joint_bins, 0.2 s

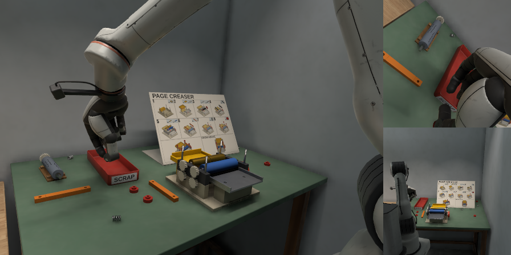R joints -34 16 105 -48 43 33, 602 273 102, -3 -21 -98, 98 19 -7, 13, tips 24 42 154, 25 91 156, 9 62 105, -14 57 94, -30 56 85. Torso joints 429. Base. Camera -39 358 335, 87 -45 -20, -44 -89 8

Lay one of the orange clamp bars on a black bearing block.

119 138 122 113 132 145 24 128 128 128 128 128 128 128 128 128 128 128 128 128 128 128 128 128 128 128
